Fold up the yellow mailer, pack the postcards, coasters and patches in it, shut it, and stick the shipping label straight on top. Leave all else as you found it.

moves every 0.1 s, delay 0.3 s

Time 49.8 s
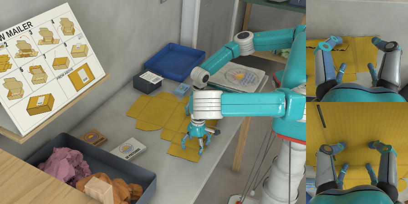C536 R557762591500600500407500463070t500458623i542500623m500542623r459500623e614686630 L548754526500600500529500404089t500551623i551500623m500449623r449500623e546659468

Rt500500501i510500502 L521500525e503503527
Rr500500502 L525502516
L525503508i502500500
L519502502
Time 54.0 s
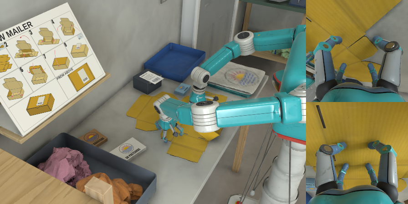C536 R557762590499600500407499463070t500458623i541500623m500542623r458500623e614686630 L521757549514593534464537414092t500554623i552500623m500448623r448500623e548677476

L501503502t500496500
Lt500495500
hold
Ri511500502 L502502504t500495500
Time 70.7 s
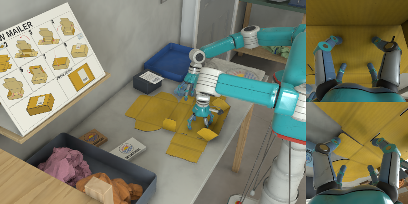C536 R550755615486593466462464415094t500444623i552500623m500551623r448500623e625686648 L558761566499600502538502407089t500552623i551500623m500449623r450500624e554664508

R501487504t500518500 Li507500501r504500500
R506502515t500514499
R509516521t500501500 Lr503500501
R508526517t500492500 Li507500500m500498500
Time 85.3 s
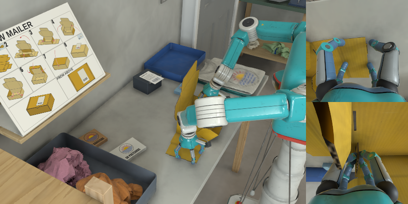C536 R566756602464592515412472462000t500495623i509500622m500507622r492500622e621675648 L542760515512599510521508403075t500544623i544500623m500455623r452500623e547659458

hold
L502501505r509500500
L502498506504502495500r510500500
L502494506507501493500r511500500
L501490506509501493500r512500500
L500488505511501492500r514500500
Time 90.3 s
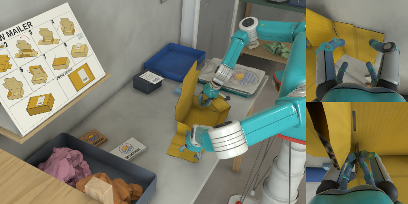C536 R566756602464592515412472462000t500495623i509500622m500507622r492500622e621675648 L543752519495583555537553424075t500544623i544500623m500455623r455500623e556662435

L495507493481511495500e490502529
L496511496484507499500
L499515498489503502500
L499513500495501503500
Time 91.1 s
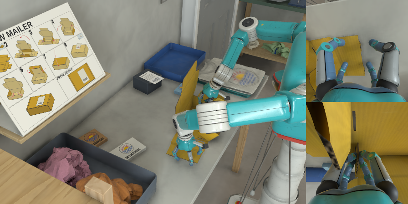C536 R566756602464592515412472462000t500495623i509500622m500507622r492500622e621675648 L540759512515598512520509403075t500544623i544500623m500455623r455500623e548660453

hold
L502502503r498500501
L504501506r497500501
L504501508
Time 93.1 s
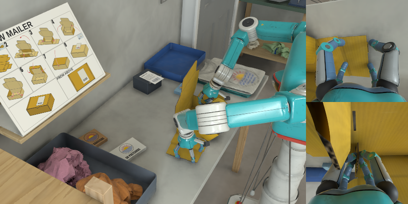C536 R566756602464592515412472462000t500495623i509500622m500507622r492500622e621675648 L542758516517597516523512403075t500544623i544500623m500455623r449500624e549661453

L500489506514501493500r515500499e505509487
L501491507513501494500r516500499
L503494507510501499500r517500499
L506499507507501504500r517500500
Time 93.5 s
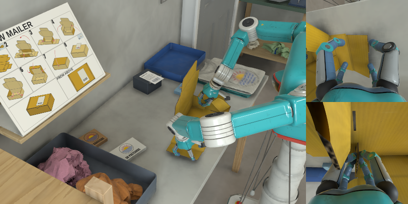C536 R566756602464592515412472462000t500495623i509500622m500507622r492500622e621675648 L541753515529589534527527408075t500544623i544500623m500455623r448500623e552665443

L506501507505501506500r517500500
L507502507505501506500r517500500
L507502507505501505500r517500500
L507502507505501504500
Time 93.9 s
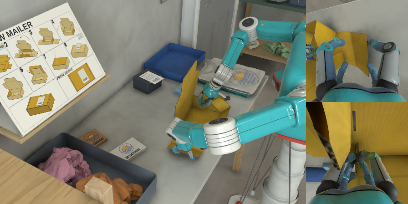C536 R566756602464592515412472462000t500495623i509500622m500507622r492500622e621675648 L541750515527585546528538412075t500544623i544500623m500455623r452500622e554665438

L507501507505500504500r517500500
L507502507504500503500r518500500
L506502507504500503500
L506502507504500503500r518500500
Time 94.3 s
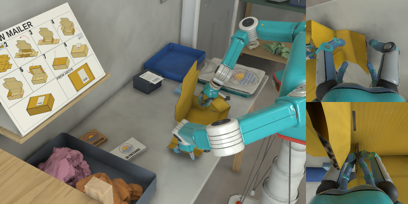C536 R566756602464592515412472462000t500495623i509500622m500507622r492500622e621675648 L541751515518585550526544414075t500544623i544500623m500455623r453500622e555664435

L506502507504500503500
L506502508504500503500
L506502508504500503500r518500499
L506501508504500503500e497496505
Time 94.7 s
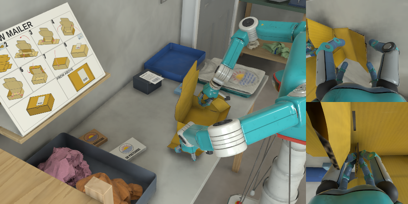C536 R566756602464592515412472462000t500495623i509500622m500507622r492500622e621675648 L542751515509584554525551418075t500544623i544500623m500455623r454500623e556663433

L506501508503499501500e496495507
L506500509502498500500e496498506
L506500508502498500500r517500498e497502504
L506500508502498499500r517500498e498502504
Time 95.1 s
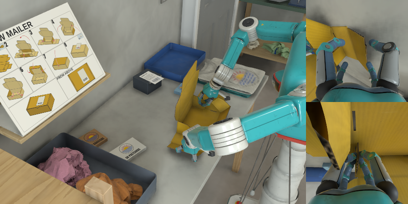C536 R566756602464592515412472462000t500495623i509500622m500507622r492500622e621675648 L542752516501582558525556421075t500544623i544500623m500455623r455500624e556660434

L506500508502498499500e498504503
L506500508502498499500e499506501
L506500508503498499500
L506500508503498499500
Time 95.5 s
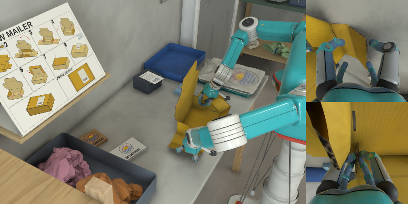C536 R566756602464592515412472462000t500495623i509500622m500507622r492500622e621675648 L542752517496581559529557423075t500544623i544500623m500455623r456500624e556659435

L506500509502498499500r516500498
L506500509502498499500
L506500508503498499500r515500497
L505500508503498498500
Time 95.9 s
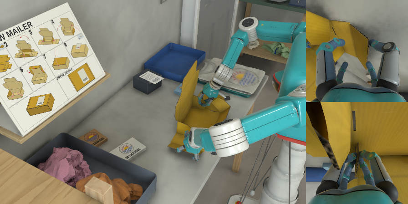C536 R566756602464592515412472462000t500495623i509500622m500507622r492500622e621676648 L542751517492580560533559426075t500544623i544500623m500455623r456500624e557662432

L505500508502498498500
L505500508502498499500
hold
hold
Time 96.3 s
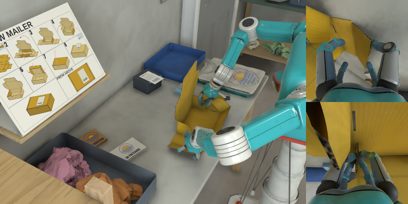C536 R566756602464592515412472462000t500495623i509500622m500507622r492500622e621676648 L542751518488579560537560429075t500544623i544500623m500455623r455500623e559667429

Lr516500499
hold
L504500505501500497500
L499498503499490493500
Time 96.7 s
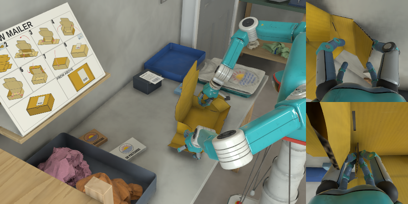C536 R566756602464592515412472462000t500495623i509500622m500507622r492500622e621676648 L542751519485579560539560431076t500545623i544500623m500455623r455500622e560669428

L494497501496480487500r515500499
R501508499 L492497501492481482500
R501505499 L491496503490488480500t500499501r504500500
R501502499 L494493508491502484500t500499501r493500501
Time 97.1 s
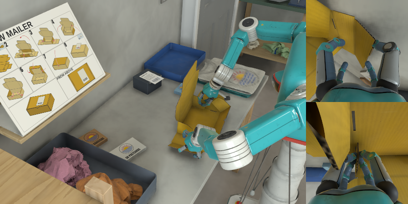C536 R566756602464592515412472462000t500495623i509500622m500507622r492500622e621676648 L541751518484581557551556435077t500546623i544500623m500455623r463500623e560669428

R501499498 L499489514493516491500r487500501
R500499498 L503484519496524496500t500498500r487500501
L505480522498525498500
R500500499 L507477524500519500500
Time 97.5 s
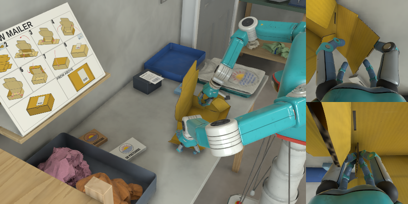C536 R566755602465592515412472462000t500494623i509500622m500507622r492500622e621675648 L538749520500590544567533433077t500546624i544500623m500455623r466500623e555665436

L508476525501512500500
R500501499 L510476526502506499500
R501503499 L512476527503502498500t500498499
R501507499 L514479529505500498500
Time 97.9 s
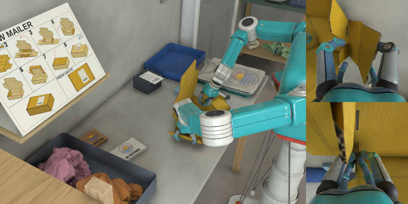C536 R566755602465593514412473461000t500494623i509500622m500507622r492500622e621675648 L541741530516591539543530415076t500545624i544500623m500455623r456500623e551664445

R500511499 L514483530505499498500e496498517
R500511500 L513489529504500498500e496499519
L511496528e496501521
R501511501 L510501526499500500500e496499526
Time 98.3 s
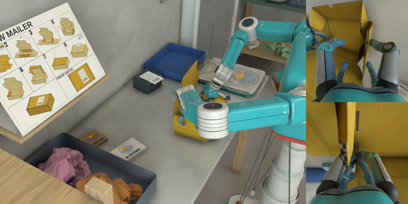C536 R566756601464592514412472461000t500494623i509500622m500507622r492500622e621676648 L546732543519588544541533415076t500545623i544500623m500455623r455500623e549662451

L510503523497500501500e497500525
L508504519496500502500t500501501e498500524
L505505513496500503500r504500500
L500502503497500502500t500501500r505500500
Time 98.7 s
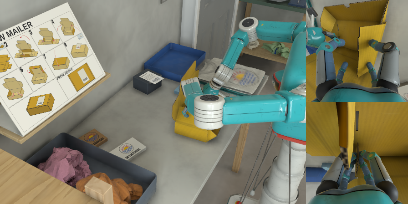C536 R566756601464592515412472461000t500495623i509500622m500507622r492500622e621676647 L551730554520587545541534415075t500544623i544500623m500455623r453500623e547661461

L496498492r506500500
L490493479498501500500
L485489468497500501500r504500500
L482488462497500501500r503500500
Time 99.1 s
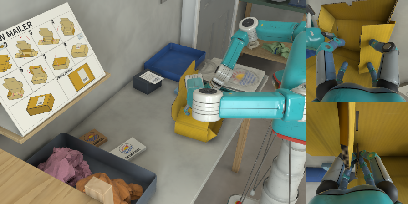C536 R566756601464592515412472461000t500495623i509500622m500507622r492500622e621676647 L552731558517590540541531414076t500545623i544500623m500455623r453500623e546660469

L481491457496501501500e507487465
L483497452496500501500r499500500
L486502450r498500500
L487505449498500500500
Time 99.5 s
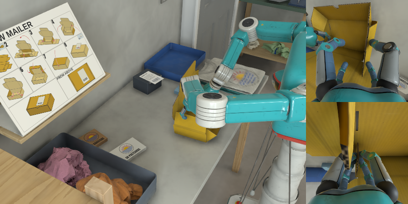C536 R566756601464592515412472461000t500495623i509500622m500507622r492500622e621676647 L546727543516592536540528413076t500545623i544500623m500455623r457500623e547657458

L488505452498501501500
L493503471
L497501491499500500500
hold
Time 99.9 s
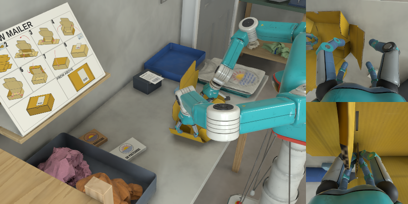C536 R566756601464592515412472461000t500495623i509500622m500507622r492500622e621676648 L541728520514593533540525412076t500545623i544500623m500455623r456500623e553654441

hold
Lt500504500i504500500m500496500r495500500
Lt500512500i513500500m500487500r487500500
Lt500519500i520500500m500480500r479500500
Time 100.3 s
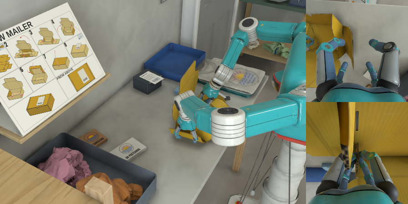C536 R566756601464592515412472461000t500495623i509500622m500507622r492500622e621676648 L540729515514594532539524411076t500545623i544500623m500455623r456500623e556654435

Lt500515500i517500500m500483500
Lt500510500
hold
hold
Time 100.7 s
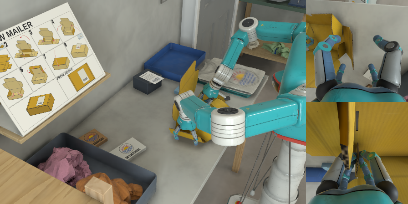C536 R566756601464592515412472461000t500495623i509500622m500507622r492500622e621676648 L540729515514594532539524411098t500556623i555500624m500445624r444500624e556654435

hold
hold
hold
hold
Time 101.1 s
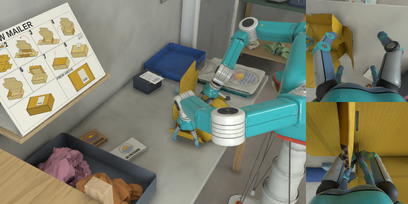C536 R566756601464592515412472461000t500495623i509500622m500507622r492500622e621676648 L540729515514594532539524411118t500566623i565500623m500435623r434500623e556654435

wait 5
L501502497
L506513484500499504500e507498487
L513525470500497508500e513498478
L517530466500497510500e516501473
L518531471501496510500
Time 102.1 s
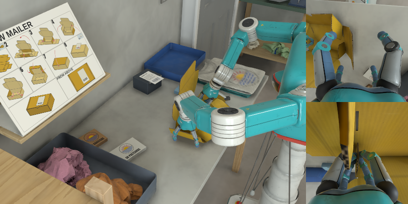C536 R566756601464592515412472461000t500495623i509500622m500507622r492500622e621676648 L540729515514594532539524411118t500566623i565500623m500435623r434500623e556654435

L519530487503495511500
L521529503506494511500e504529491
L521523518506495509500e499536499
L518515528504495507500
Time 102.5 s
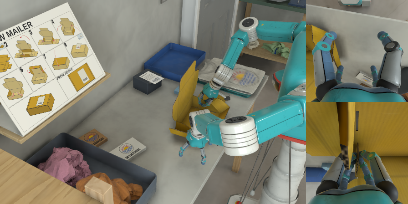C536 R566756601464592515412472461000t500495623i509500622m500507622r492500622e621676647 L547742502499595532540530413118t500566623i565500623m500435623r434500623e563655425

L516506532504495507500
L517499531506495508500
L516494528507495509500
L514492526507494509500
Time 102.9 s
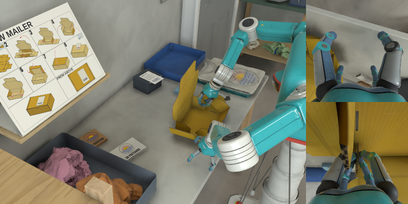C536 R566756601464592515412472461000t500495623i509500622m500507622r492500622e621676647 L555752508484591538542541419118t500566623i565500623m500435623r434500623e562668425

L512493524506495508500
L509494522505496507500
L500495518m500498499
L490496514500500499500
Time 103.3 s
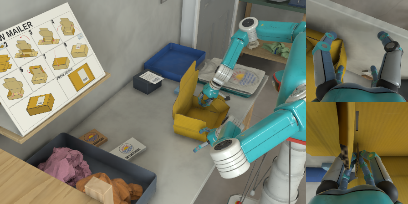C536 R566756601464592515412472461000t500495623i509500622m500507622r492500622e621676647 L561751519471585543542552425117t500566623i565500623m500435624r434500623e560683432

L484497512498501496500
L482497511497501496500m500497499e490485512
L481498512497502496500m500497499
L481498512497502496500m500497499
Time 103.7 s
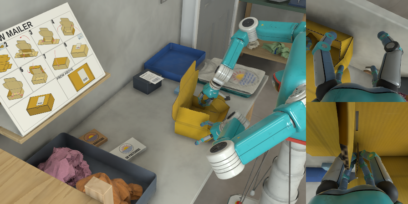C536 R566756601464592515412472461000t500495623i509500622m500507622r492500622e621676647 L562749529463581546542559431116t500566623i565500623m500436623r434500623e559689438

R501508501 L485497513495506497500m500497500
R501503501 L491497515493513499500m500497500
R501500501 L495501516491515494500
R501498500 L497504515488514486500
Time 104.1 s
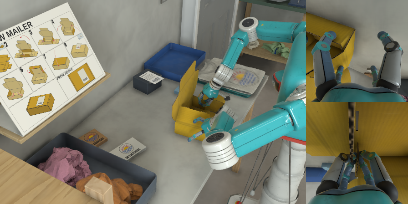C536 R566756601464592515412472461000t500495623i509500622m500507622r492500622e621676647 L555748533468584544544554428118t500566623i566500623m500435623r434500623e555683442

R501497500 L498505510486510479500
R500497499 L499505506486505475500i498500500m500502501
L500501503486502473500m500503501
L500495502487500473500
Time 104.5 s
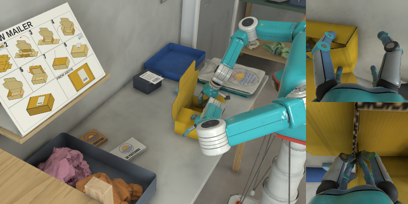C536 R566755602465593515412473461000t500494623i509500622m500507622r492500622e621675648 L552748539486591538534540415122t500566623i567500623m500431622r434500623e550676451

L492493505491499481500m500504501
L482496509496499491500m500505501
L478502510502499504500i501500500
L479507509506498515500m500504501
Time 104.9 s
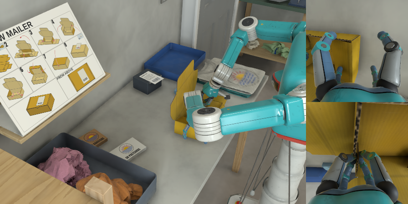C536 R566755602465593514412473461000t500494623i509500622m500507622r492500622e621675648 L553748541524595520540510409122t500566623i565500623m500431622r434500623e548674462

L488511505500500518500
L500514501489502516500
L504511500488501511500
L503505499m500504502
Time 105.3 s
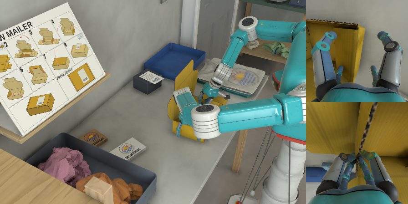C536 R566755601465593514412473461000t500494623i509500622m500507622r492500622e621675648 L544749545520595522540512409118t500566623i566500623m500434623r434500623e547675466

hold
hold
hold
Lm500505502
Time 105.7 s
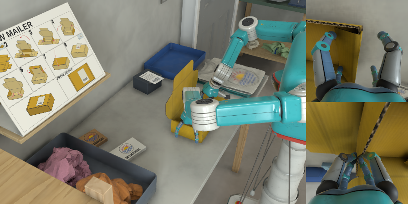C536 R566755601465593514412473461000t500494623i509500622m500507622r492500622e621675648 L544753545505599511537508408119t500566623i566500623m500433623r434500623e547673473

Lt500499500i498500500m500505501r501500500
L501502502497501500500t500495500i494500500m500506500r505500500
L501505505495501502500m500505500
L502506507494502503500i495500500m500505500r505500500
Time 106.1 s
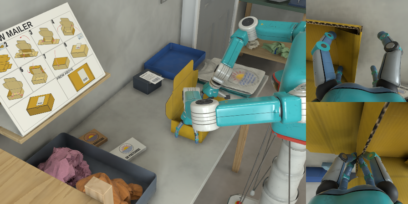C536 R566755601465593514412473461000t500494623i509500622m500507622r492500622e621675648 L544753545505599511537508408119t500566623i566500623m500433623r434500623e547673473

L501506507494502502500t500498500i495500500m500506500r504500500
L501505505495501501500i494500500m500506500r505500500
L501503502497500501500t500498500i494500500m500507501r505500500e501498511
Lt500497500i494500500m500507501r505500500e500497506
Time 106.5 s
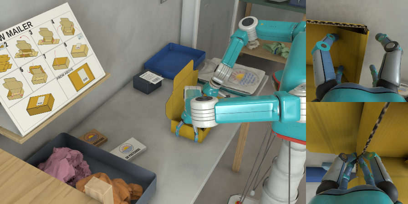C536 R566755601465593514412473461000t500494623i509500622m500507622r492500622e621675648 L544756548502600504535503406111t500561623i560500623m500437623r440500623e547674478

L501500500499500500500t500497500i494500500m500507501r505500500
Lt500497500i494500500r505500500
Lt500497500i494500500m500506500r505500500
Lt500496500i499500500m500502500r505500500
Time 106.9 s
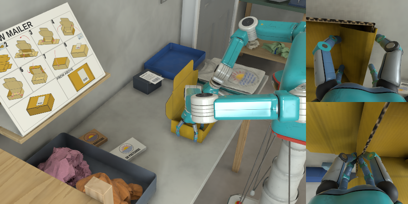C536 R566755601465593514412473461000t500494623i509500622m500507622r492500622e621675648 L544757549501600501534501406104t500558623i553500623m500441623r445500623e547674483

Lt500496500r505500500
L500500500t500496500r505500500
Lt500496500m500501501r505500500
Lr505500500
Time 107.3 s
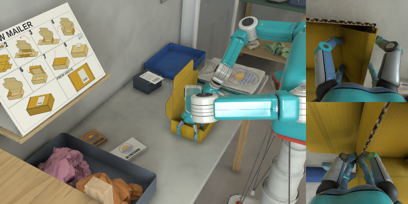C536 R566755601465593514412473461000t500494623i509500622m500507622r492500622e621675648 L545757549501600500534500406098t500554623i549500623m500443622r451500623e547674483

Lt500497500r505500500
Lt500497500r505500500
Lr505500500
L500500499t500498500r505500500
